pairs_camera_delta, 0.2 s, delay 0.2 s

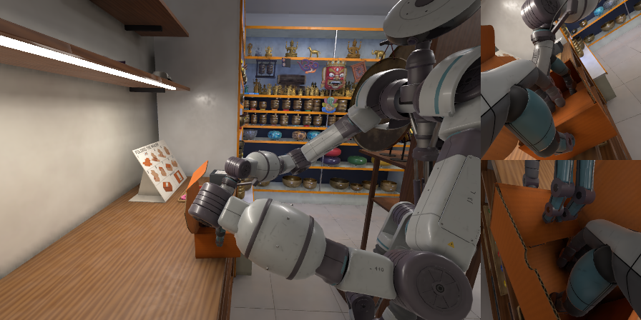R -84 266 875, -2 98 21, -72 13 -68, 49, tips 21 24 153, 30 93 155, 6 94 155. L -67 236 744, -6 86 51, 7 51 -86, 50, tips 22 -23 153, 30 -93 155, 6 -94 154. Base. Camera 1316, 3 -98 -22

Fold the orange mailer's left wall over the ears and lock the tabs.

R: position x=+0 y=+10 z=+3 rotation rx=+0.8 ry=-0.1 rz=-0.2 grip=+5 thumb thumb_x=+0 thumb_y=-4 thumb_z=+1 index index_x=+0 index_y=+2 index_z=+0 middle middle_x=+0 middle_y=+0 middle_z=+0 | L: position x=-5 y=+20 z=+9 rotation rx=-18.4 ry=-1.3 rz=+1.7 grip=-1 thumb thumb_x=+0 thumb_y=+0 thumb_z=+1 index index_x=+0 index_y=+0 index_z=+0 middle middle_x=-1 middle_y=+0 middle_z=+0 | base forward=+0 left=+0 turn_left=+0.0
